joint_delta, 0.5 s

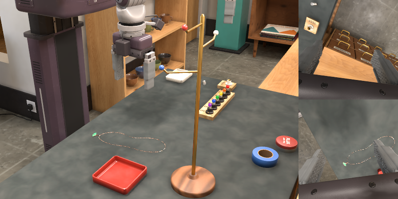R joints 19 33 30 89 1 27 78, 443 -320 128, 1 0 -100, 99 -14 1, 94. L joints -4 33 29 70 1 48 20, 528 149 202, 0 -1 -100, -28 96 -1, 94. Torso joints 780. Camera 945 -1073 526, -46 76 -45, 86 51 -1

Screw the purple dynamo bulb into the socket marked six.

R538474512532492488290500 L500500500500499500501500
